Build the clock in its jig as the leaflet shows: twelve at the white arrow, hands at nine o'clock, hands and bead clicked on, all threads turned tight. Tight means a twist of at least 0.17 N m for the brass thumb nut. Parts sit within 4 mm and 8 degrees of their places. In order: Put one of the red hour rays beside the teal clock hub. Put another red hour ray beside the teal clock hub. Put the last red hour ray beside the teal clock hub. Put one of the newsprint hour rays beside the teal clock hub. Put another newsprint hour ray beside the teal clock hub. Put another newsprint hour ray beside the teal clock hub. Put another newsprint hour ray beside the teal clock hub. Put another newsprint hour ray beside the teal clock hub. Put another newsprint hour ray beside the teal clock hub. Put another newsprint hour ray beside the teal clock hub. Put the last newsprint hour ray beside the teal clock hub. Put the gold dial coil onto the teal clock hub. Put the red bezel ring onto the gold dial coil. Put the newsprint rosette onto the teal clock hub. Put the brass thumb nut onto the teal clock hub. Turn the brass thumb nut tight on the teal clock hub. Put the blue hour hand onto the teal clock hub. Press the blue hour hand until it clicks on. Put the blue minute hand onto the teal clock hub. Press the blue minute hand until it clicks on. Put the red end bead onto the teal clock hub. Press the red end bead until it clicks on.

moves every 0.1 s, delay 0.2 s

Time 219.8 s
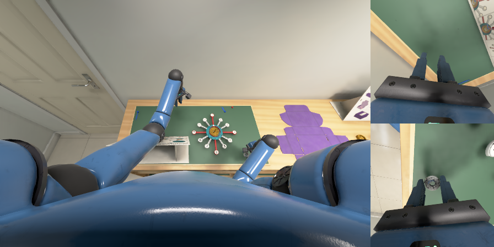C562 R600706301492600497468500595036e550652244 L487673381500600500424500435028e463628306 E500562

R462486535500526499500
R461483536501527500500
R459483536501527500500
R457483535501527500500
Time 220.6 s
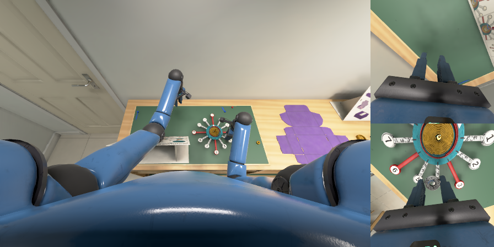C562 R567692330495600502542500591036e553652253 L487673381500600500424500435028e463628306 E500562

R477497518502515502500
R486507511501510502500
R494513505
R499512501
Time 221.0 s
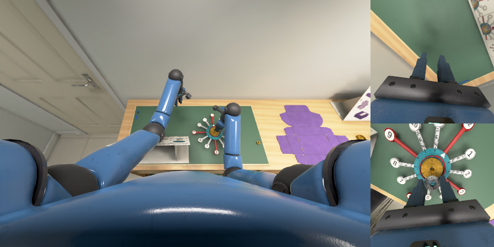C562 R554687341494600506568500573036e553651260 L487673381500600500424500435028e463628306 E500562

hold
hold
hold
R500501500
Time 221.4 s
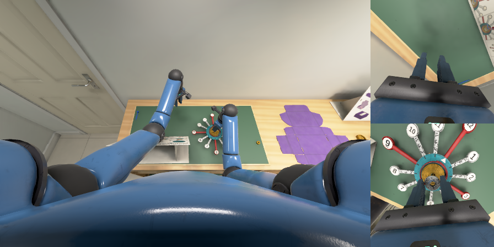C562 R552691342493599507571500570036e553651260 L487673381500600500424500435028e463628306 E500562

R501504501
R501508501
R500513500
R500514500501500500500
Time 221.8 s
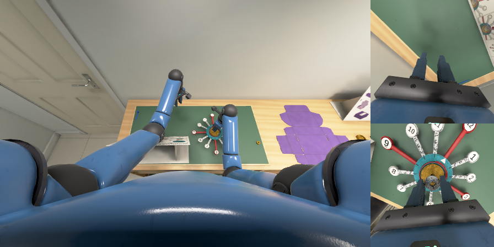C562 R552693343493600507571500570036e553651260 L487673381500600500424500435028e463628306 E500562

R500513499
R500511499
R500509500
hold
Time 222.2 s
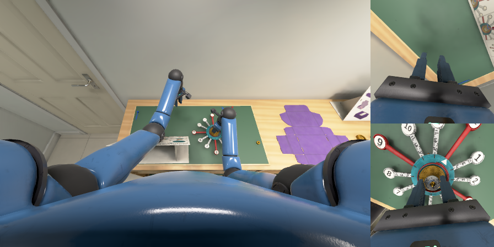C562 R552698342493599508571500570036e553651259 L487673381500600500424500435028e463628306 E500562

R500501500
hold
hold
R500503500
R500507500
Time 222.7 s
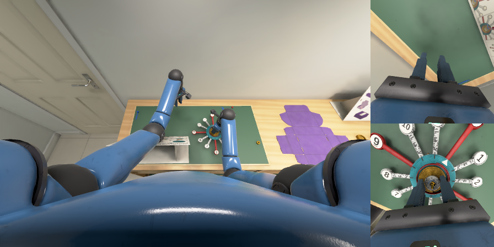C562 R552700342493599508571500570036e553651259 L487673381500600500424500435028e463628306 E500562

R500508500
R500506500
R500503500
hold
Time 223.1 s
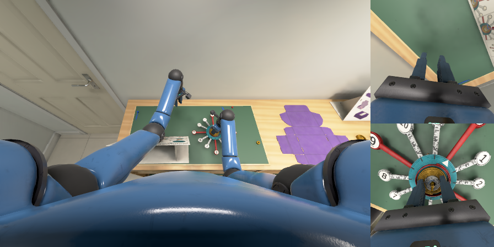C562 R552703343493599508571500570036e553651259 L487673381500600500424500435028e463628306 E500562

hold
R500500499500500500510
R500500499500500500504
R500500500
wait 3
